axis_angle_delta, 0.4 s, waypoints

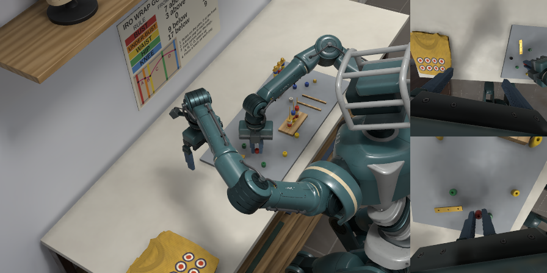R 411 91 869, 0 0 -100, -81 -59 0, 16. L 390 343 1087, 0 0 -100, 0 -100 0, 110. Base. Camera -439 1055 2289, 52 -46 -72, -73 -68 -10

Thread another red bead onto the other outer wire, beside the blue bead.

right position: 0.2 -7.6 5.2; rotation: 0.02 -0.01 -1.00 11.9; gripper: 0.0
left position: 0.0 0.0 0.0
base: 0.0 0.0 0.0
